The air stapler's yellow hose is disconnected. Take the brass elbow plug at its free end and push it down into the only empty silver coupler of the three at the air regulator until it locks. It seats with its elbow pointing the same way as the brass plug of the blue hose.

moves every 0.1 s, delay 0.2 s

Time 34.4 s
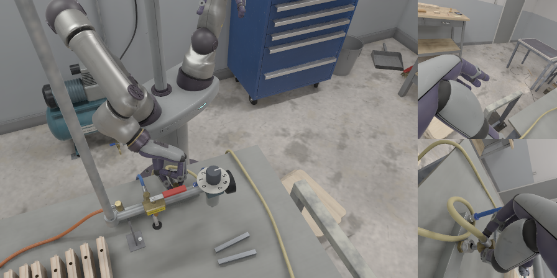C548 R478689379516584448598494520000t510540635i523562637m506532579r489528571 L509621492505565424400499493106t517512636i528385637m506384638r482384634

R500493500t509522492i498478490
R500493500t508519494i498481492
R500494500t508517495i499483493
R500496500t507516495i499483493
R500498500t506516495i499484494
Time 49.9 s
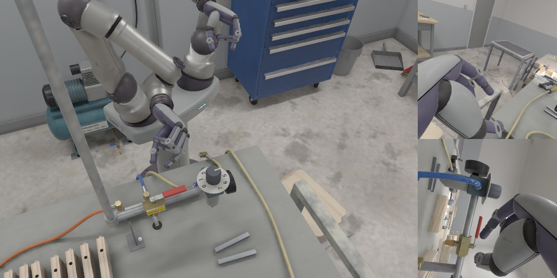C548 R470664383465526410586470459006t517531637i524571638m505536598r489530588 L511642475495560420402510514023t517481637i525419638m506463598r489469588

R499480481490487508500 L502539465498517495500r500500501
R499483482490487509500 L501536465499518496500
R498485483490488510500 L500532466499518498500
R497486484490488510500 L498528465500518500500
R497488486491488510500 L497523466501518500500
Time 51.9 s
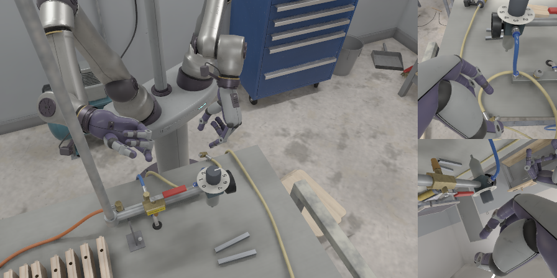C548 R463637367560471426575554539006t517531637i524571638m505536598r489530588 L501680417448585490439471574024t517481637i525417638m505464599r489469588

R489495506494489512500 L494508496509493486500
R490496505495491511500 L493508497509492485500
R492496504496492509500 L492507499508492485500
R495498502497494506500 L492507500508492485500
L491507501507492485500
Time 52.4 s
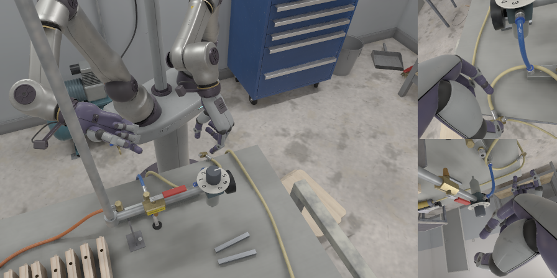C548 R458636371579479442552573544006t517531637i524571638m506536598r489530588 L499684415473596501422478558024t517481637i525417638m505464599r489469588

L490508501507492485500
L491507502506493485500
L492507502505493487500
L494506502504494490500
L496505501503496493500
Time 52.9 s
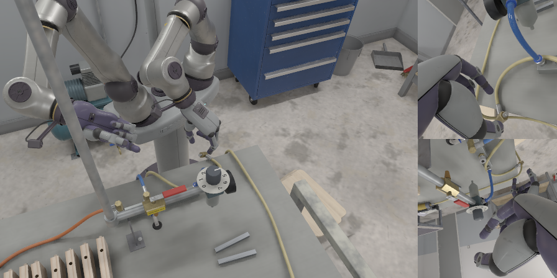C548 R458635371581481445547576544006t517531637i524571638m506536598r489530588 L496688416500599512410495543024t517481637i525417638m506464599r489469588

hold
hold
hold
L503509502499501501500t500494500i500505500
L505518505498502503500
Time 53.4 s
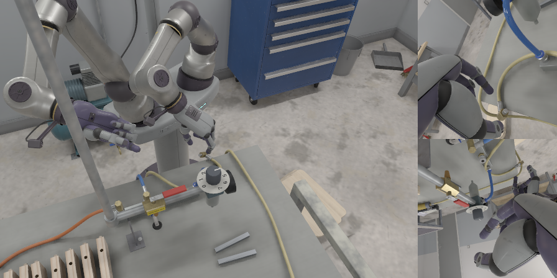C548 R458635371581481445547576544006t517531637i524571638m505536598r489530588 L495689416507599515408501538024t517481637i525417638m506464599r489469588

L505521505498502503500t500495500i500505500
L503522504t500499500i500501500
L502519503t501489497i499511497m500500498r500500498
L501516503t500498500i500502500m500499500r500499500
L501509502t500491498i499508498m500500499r500500499
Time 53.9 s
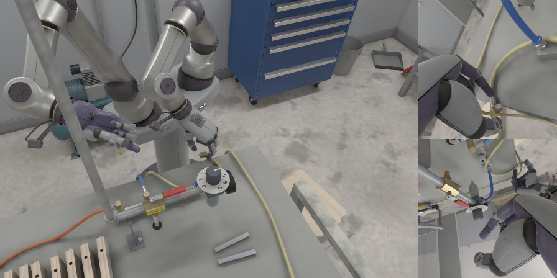C548 R458635371581481445547576544006t517531637i524571638m506536598r489530588 L496699418505599513409499541015t517475637i525423638m505464599r489469588

Lt501480494i498519493m500502495r500501495
Lt500497500i500502500m500501500r500501500
Lt499510502i501490503m500499502r500500502
hold
hold
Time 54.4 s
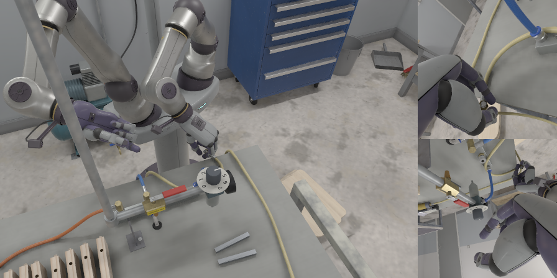C548 R458635371581481445547576544006t517531637i524571638m506536598r489530588 L497702419505599513409499541000t518462634i524436635m506465597r489470586

hold
hold
hold
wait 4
L503499499500503501500
L506499498500506501500
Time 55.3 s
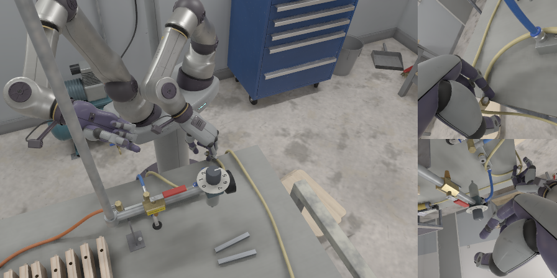C548 R458635371581481445547576544006t517531637i524571638m506536598r489530588 L497702419505599512409499541011t516472636i525426638m505463598r489470588

L508499499499507500500
L506500501499507500500
L505500503500507501500
L505501503500507501500
hold
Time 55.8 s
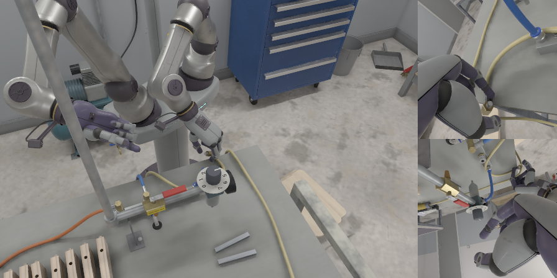C548 R458635371581481445547576544006t517531637i524571638m506536598r489530588 L500702419505599511414499551011t516472636i525426638m505463598r489470588

L501501501
hold
hold
hold
L500499500499503500500
L501499500499506500500
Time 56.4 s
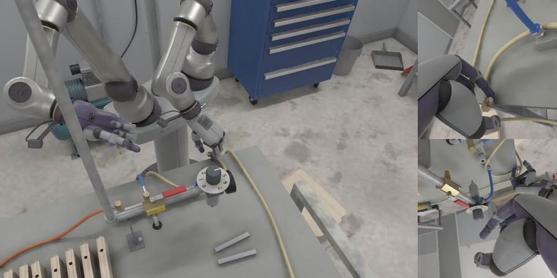C548 R458635371581481445547576544006t517531637i524571638m506536598r489530588 L501702419505599511416498555011t516472636i525426638m506463598r489470588

L503498500499507500500
L504499501498507500500
L503500501498505500500
hold
L500500500
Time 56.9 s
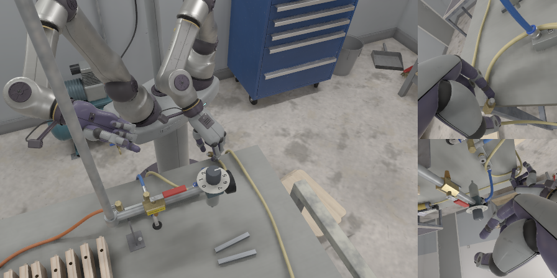C548 R458635371581481445547576544006t517531637i524571638m506536598r489530588 L502702419506599508422500563011t516472636i525426638m506463598r489470588

hold
Lt500498500i500502500
Lt500496500i499504500
hold
Lt500497500i499504500
Lt500497500i500504500
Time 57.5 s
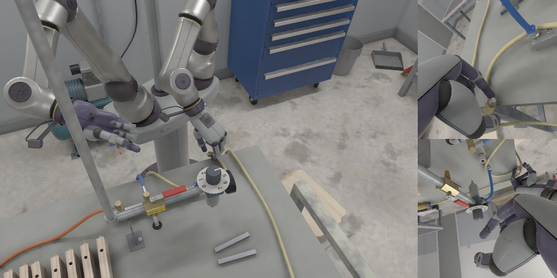C548 R458635371581481445547576544006t517531637i524571638m506536598r489530588 L502702420506600508423500564007t516470636i524428638m506463598r489470588

Li500504500
Lt500497500i500505500
Li500505500
Lt500500501i500500499
Lt501496499i500505498m500501499r500500499
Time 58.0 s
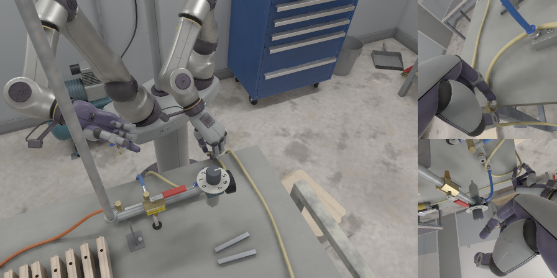C548 R458635371581481445547576544006t517531637i524571638m506536598r489530588 L502702419506600508423500564001t517466636i524433638m505463598r489470588

Lt501489497i499511496m500502495r500501495
Lt502485495i499515494
L500499500t501491497i499509496m500502495r500501495
L500495500t499500500i500499501m500502495r500501495
L500490500t499499500i500500501m500502495r500501495
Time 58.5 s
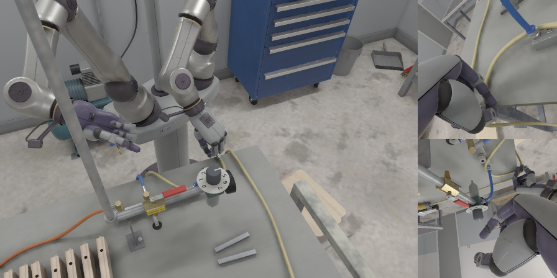C548 R458635371581481445547576544006t517531637i524571638m506536598r489530588 L502702420506600508423500564000t518457634i523445634m505465595r489470583

L500487500t499503503i501494504m500498505r500498507
L500491500t499501502i500496503m500498506r500498509
Lt499499501i500499502
Lt499495500i500503500
L500499500t499503500i501494500
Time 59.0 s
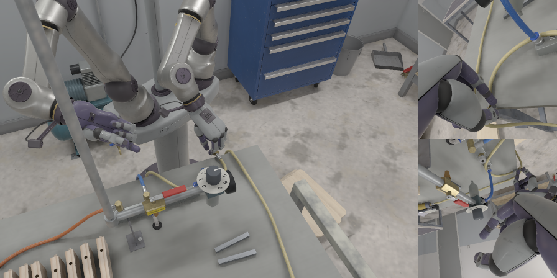C548 R458635371581481445547576544006t517531637i524571638m505536598r489530588 L502697420506600508423500564000t517461637i523440638m506464596r489469587

L501494502t499510500i501487500
L503489503
L503489503
L502491502
L501495501
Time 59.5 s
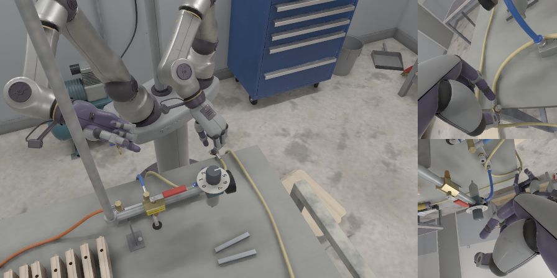C548 R458635372581481445547576544006t517531637i524571638m505536598r489530588 L503695420506600507423500564004t517467637i524430638m506464598r489469588

hold
hold
L501501500498504501500
L502501500496508502500
L502502501496510502500
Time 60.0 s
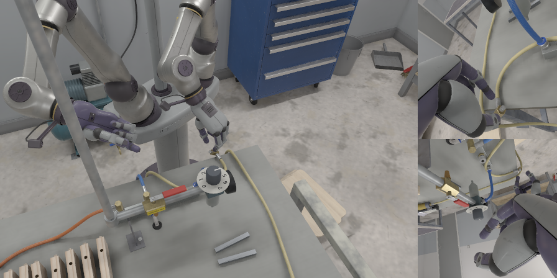C548 R458635371581481445548576544006t517531637i524571638m506536598r489530588 L503692421506600507424500565007t517469637i524428638m506464598r489469588

L502504501495510502500
L503506501495510502500
L503508501495509502500
L503510501496508502500
L502511502497506501500
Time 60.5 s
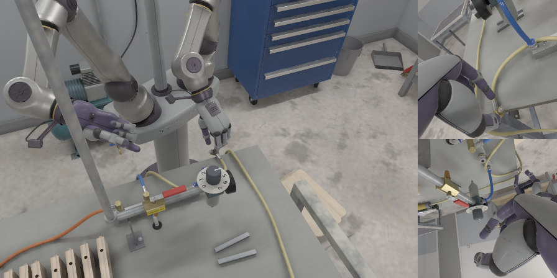C548 R458635371581481445547576544006t517531637i524571638m506536598r489530588 L504695421504600498437504578007t517469637i524428638m506464598r489469588

L502511502499503501500
L502511502499502501500
L501510502
L500507502500500500500
L500504501
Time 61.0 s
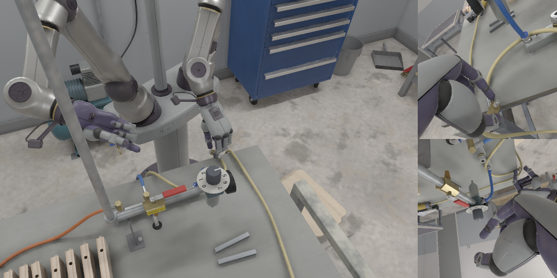C548 R458635371581481445547576544006t517531637i524571638m506536598r489530588 L505700421502600494444506582007t517469637i524428638m506464598r489469588

hold
hold
hold
L501501500
L502502500
hold
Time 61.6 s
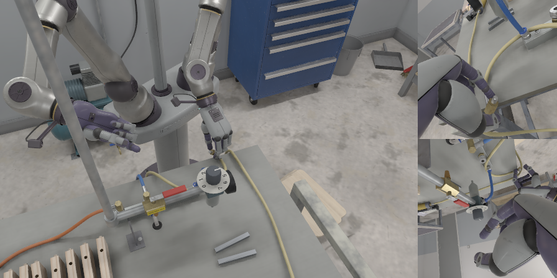C548 R458635371581481445547576544006t517531637i524571638m505536598r489530588 L505702422502600494444506582007t517469637i524428638m506464598r489469588

L500501500
hold
hold
Lt500496500i500502500
Lt500494500i500504500
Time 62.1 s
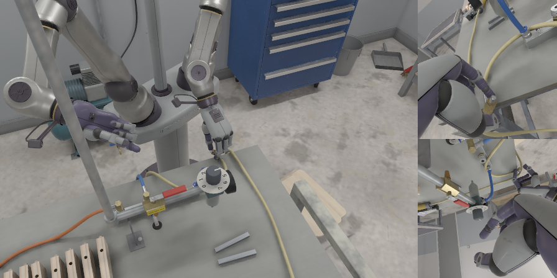C548 R458635371581481445547576544006t517531637i524571638m505536598r489530588 L506703422502600494444506582007t517469637i524428638m506464598r489469588

Li500504500
Lt500495500i500504500
Lt500495500i500505500
Lt500495500
Lt499494500i500499500
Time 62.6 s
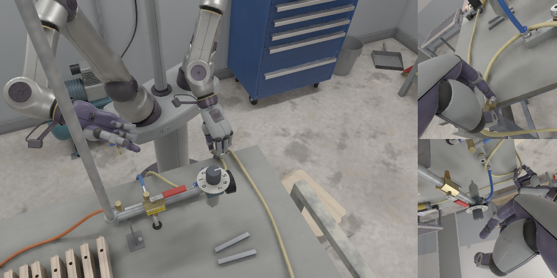C548 R458635371581481445547576544006t517531637i524571638m505536598r489530588 L506703422502600494444506582000t517464637i524433638m505464598r489469588

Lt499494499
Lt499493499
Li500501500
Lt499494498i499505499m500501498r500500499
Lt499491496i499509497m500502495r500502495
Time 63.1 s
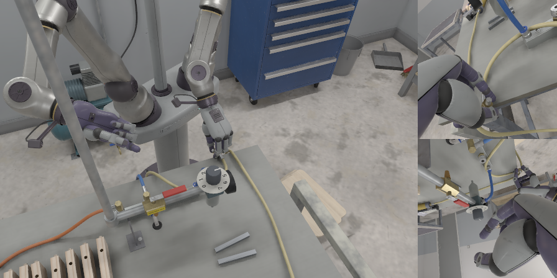C548 R458635371581481445547576544006t517531637i524571638m505536598r489530588 L506703422502600494444506582000t518459638i524433638m505463599r489469588

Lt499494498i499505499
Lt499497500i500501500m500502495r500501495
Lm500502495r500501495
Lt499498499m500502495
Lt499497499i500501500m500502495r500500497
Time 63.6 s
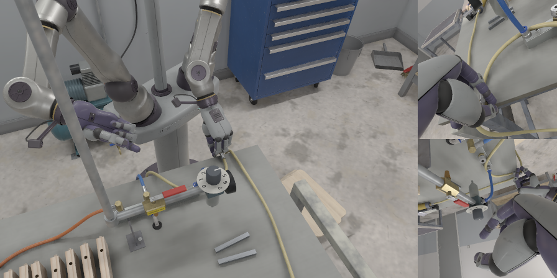C548 R458635371581481445547576544006t517531637i524571638m505536598r489530588 L506703422502600494444506582000t518454636i523439637m506463597r489471584

Lm500502495
hold
Lt498502501i500498501m500501501r500499504
L500499500t498509501i500496501m500500505r500498509
L498497500t499513500i501491500r500498509
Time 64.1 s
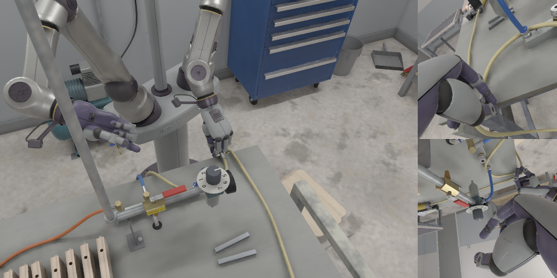C548 R458635371581481445547576544006t517531637i524571638m505536598r489530588 L506703422502600494444506582000t518454636i523439637m505464593r489471578

L496493500t499514500i501490500m500499503
L496490500m500499502
L497487500
L498485501
L500485502
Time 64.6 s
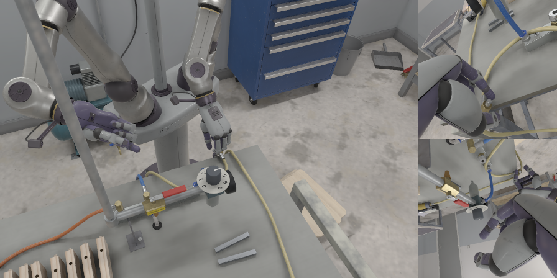C548 R458635371581481445547576544006t517531637i524571638m505536598r489530588 L505701422502600494444506582005t517468637i524429638m506464598r489469588

L502487502
L502489503
hold
hold
hold
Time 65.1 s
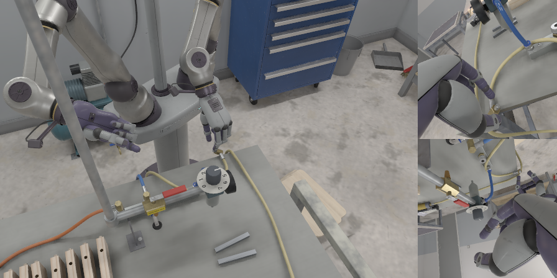C548 R458635371581481445547576544006t517531637i524571638m505536598r489530588 L505692423502600494444506582008t517471637i524427638m506464598r489469588

L500500500
Ri500502500
Rt519509499i502517502m500505509r500501503
Rt544527490i504544497m500534536r499511522
Rt553547473i507567482m500590538r496561547
Rt534559458i507562471m500617504r491604530
Rt503557454i504538475m500587482r490610491
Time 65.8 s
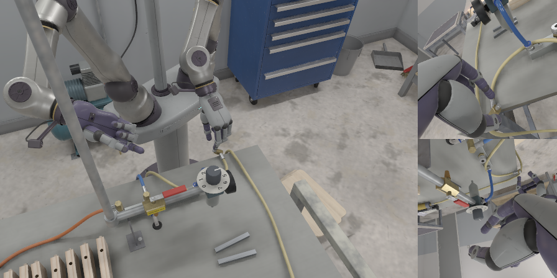C548 R458635371581481445548576544011t539541636i526592640m506545614r489533595 L505692423502600494444506582008t517471637i524427638m505464598r489469588

Rt486537470i502517485m500540478
Rt494512489i501507493
Rt498499503i500499502m500492507r500504497
Rt495490513i498486513m500446524r503475519
Rt484484518i498479518m500389503r508413523
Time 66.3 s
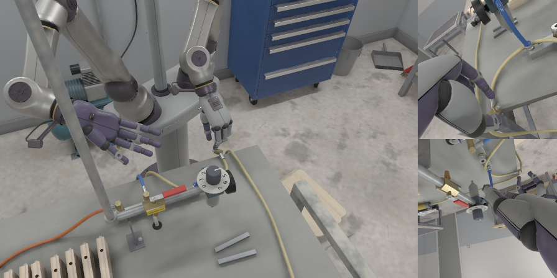C548 R458635371581481445547576544031t566612582i533656609m506663618r478657610 L505692423502600494444506582008t517471637i524427638m505464598r489469588

Rt474480516i497478516m500387466r510383486
Rt476485509i498486509m500427442r508405450
Rt486492502i499491505r503454445
Ri499493504
Rt499498500m500499494
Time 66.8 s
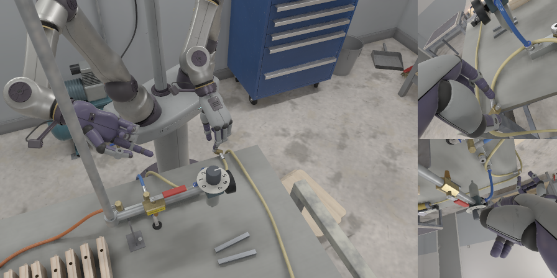C548 R458635371581481445548576544000t541590604i530631629m505534603r489537607 L505692423502600494444506582008t517471637i524427638m506464598r489469588

Rt500498501 L501499500500502500500
Rt500499500 L504495499500507499500
Rt500499500 L507492499500513498500
L509490500500517497500
L510489501500520496500
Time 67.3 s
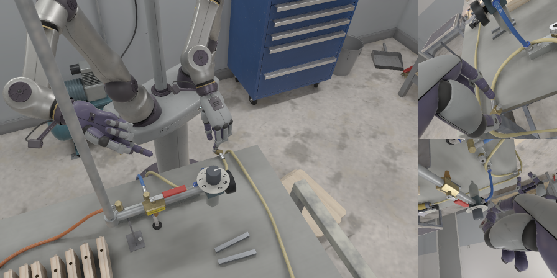C548 R458635371581481445547576544000t536586604i529624633m506528584r489524577 L505691423502600494448506585008t517471637i524427638m505464598r489469588

L510489501499521496500
R501501500501501500500 L510490501498520496500
R504504499503504499500 L511491501497520495500
R507507499504508497500 L510492502496520494500
R509510499506511496500 L510493503496519494500
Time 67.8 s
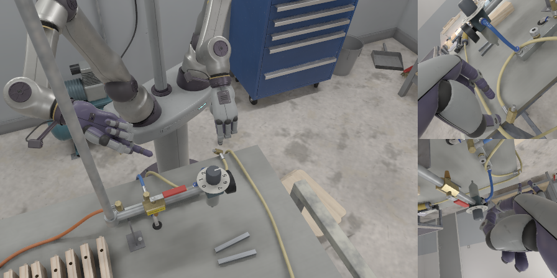C548 R458635371581481445548576544000t536586604i529624633m505528583r489524577 L510686423507599492479509597008t517471637i524427638m506464598r489469588

R510512499508512496500 L509495503496519495500
R511513499508513497500 L509496503495519494500
R510513500508513497500 L509496503493519493500
R508512501509513496500 L509499504493519493500
R507510501509513497500 L508500505493518493500
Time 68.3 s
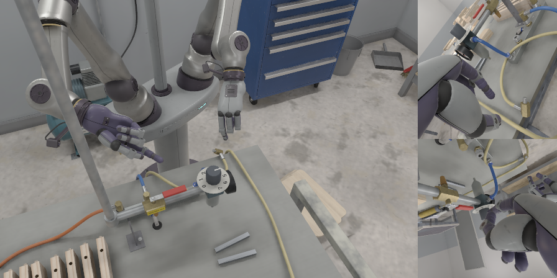C548 R462641370567484428561567542000t536586604i529624633m505528583r489524577 L517682424514597479521518596008t517471637i524427638m506464598r489469588

R506510502510512498500 L507500506492517493500
R505510503510512498500 L506502505491517493500
R505511505511512499500 L505503505491517492500
R505511507511511500500 L506504506491516492500
R503511508512510501500 L504504507490516491500
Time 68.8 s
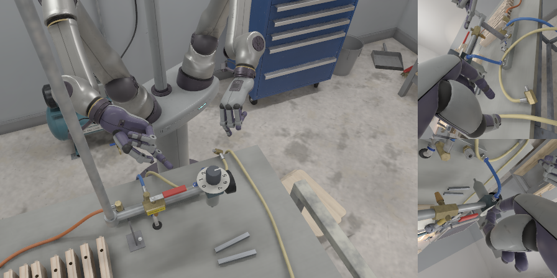C548 R465647370547494412575556536000t536586604i529624633m506528583r489524577 L521681426517590460556525579008t517471637i524427638m506464598r489469588

R503510509512510503500 L504506507489516491500
R503509509512510504500 L503507506489515491500
R504509510512510504500 L503507506489514491500
R503509511511510504500 L502508506488514491500
R503509512511511504500 L502509506487513490500
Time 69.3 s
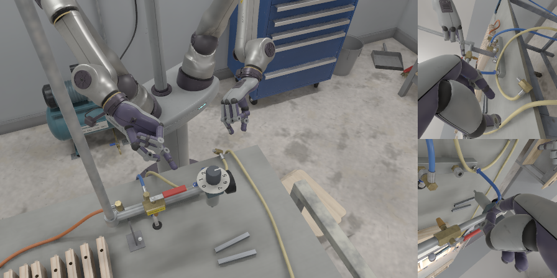C548 R466654374528516405580551532000t536586604i529624633m505528583r489524577 L523683429517577438580526553009t517471637i524427638m505464598r489469588

R503510514511511505500 L500509506487513490500
R505512516511511505500 L500509506487513490500
R505514517511511504500 L499510506487512490500
R505514516511511503500 L498511506486512490500
R506513515512510503500 L498511505486511489500
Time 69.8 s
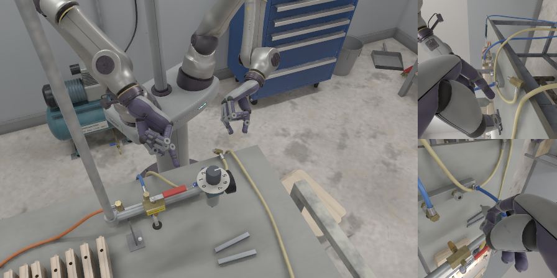C548 R467660381507537408582551526000t536586604i529624633m505528583r489524577 L524687431511556418595518525009t517471637i524427638m506464598r489469588

R506513514513509502500 L497512505486511489500
R506512514513509501500 L495512504485511489500
R507511512513508501500 L495512504485510490500
R509511511514507501500 L495511503485509490500
R509511511515507501500 L495512503485509489500
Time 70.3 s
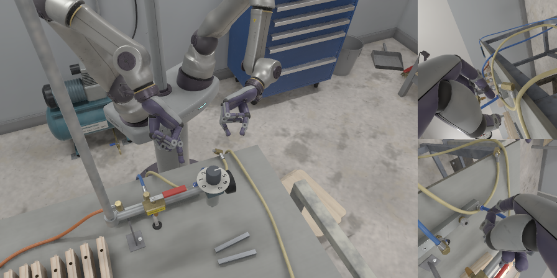C548 R469668390488557419584549522000t536586604i529624633m505528583r489524577 L521692434501531405600501501009t517471637i524427638m505464598r489469588

R509511510515507501500 L493512502485508489500
R510510510515506501500 L493512501484508489500
R511509509515506501500 L493512500483507489500
R511509507515506501500 L492511500483507489500
R510510506515505501500 L491510498483506488500
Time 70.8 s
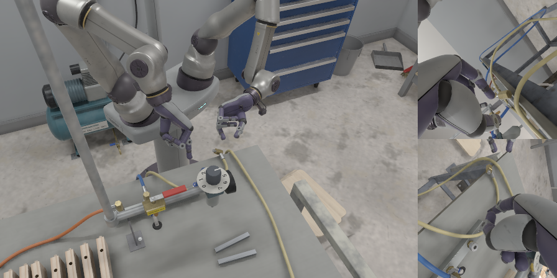C548 R473675396478577440586544524000t536586604i529624633m506528583r489524577 L517698435488503401597479488009t517471637i524427638m505464598r489469588

R510509505515505500500 L492510497483505489500
R511509504515506500500 L492509496483504489500
R511509503515506500500 L493509495483503489500
R510509502514504500500 L493507494483503490500
R510508501513504500500 L494507493483503490500
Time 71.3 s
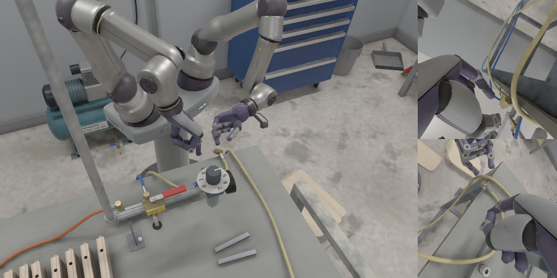C548 R479681401472590467589538527000t536586604i529624633m505528583r489524577 L512702434475475407588454489009t517471637i524427638m505464598r489469588

R507506501511503500500 L495505494486502492500
R505505501508503500500 L497504495490501494500
L498502497495500497500
R501501500501500500500
hold
